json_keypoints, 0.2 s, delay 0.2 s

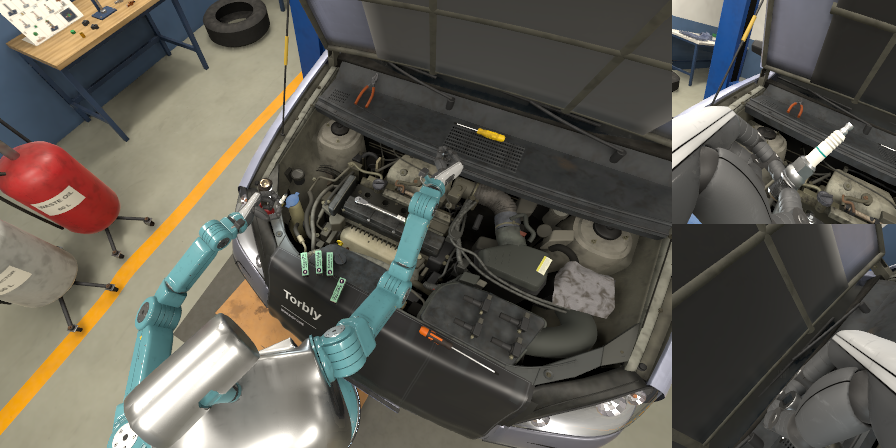R 483 -763 1225, 95 -30 -8, -30 -95 0, 0, tips 15 44 123, 17 52 124, 7 45 62. L 535 -234 1167, -20 -86 -46, -96 26 -6, 2, tips 18 -34 106, 19 -57 107, 7 -45 63. Base. Camera -35 -241 2006, 46 -13 -88, -38 -92 -7
{"right": {"points": [368.4, -727.2, 1234.7, 485.6, -753.3, 1225.2, 479.6, -772.4, 1225.2], "thumb": [15.5, 43.7, 122.8], "index": [16.8, 51.6, 124.0], "middle": [6.6, 45.0, 62.3]}, "left": {"points": [559.7, -130.8, 1223.0, 524.8, -231.3, 1166.5, 545.9, -237.0, 1167.9], "thumb": [18.4, -33.9, 106.0], "index": [18.6, -56.9, 107.1], "middle": [6.6, -44.6, 63.2]}, "base": [0.0, 0.0, 0.000]}

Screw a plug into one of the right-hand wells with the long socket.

{"right": {"points": [368.2, -728.0, 1223.8, 485.1, -754.7, 1213.1, 479.0, -773.8, 1213.1], "thumb": [22.2, 76.6, 103.8], "index": [24.7, 18.0, 101.2], "middle": [6.5, 44.8, 62.4]}, "left": {"points": [559.3, -130.3, 1223.5, 525.4, -231.1, 1167.1, 544.6, -236.3, 1168.3], "thumb": [19.7, -40.1, 103.0], "index": [19.8, -50.2, 103.6], "middle": [6.6, -44.7, 63.2]}}
